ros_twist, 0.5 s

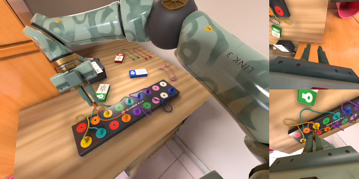R 477 33 103, -41 -23 -88, 12 -97 20, 10. L 452 273 169, 50 -1 -87, 0 100 0, 26. Base. Head -20 47. Camera 232 -27 382, 64 -24 -73, -34 -94 0

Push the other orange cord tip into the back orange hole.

right_twist: {linear: {x: -0.035, y: 0.033, z: -0.062}, angular: {x: 0.26, y: 0.39, z: 0.20}}
right_gripper: {position: 0.000}
left_twist: {linear: {x: 0.000, y: 0.000, z: 0.000}, angular: {x: 0.00, y: 0.00, z: 0.00}}
left_gripper: {position: 0.026}
cmd_vel: {linear: {x: 0.000, y: 0.000}, angular: {z: 0.000}}
head: {pan: 0.00, tilt: 0.00}
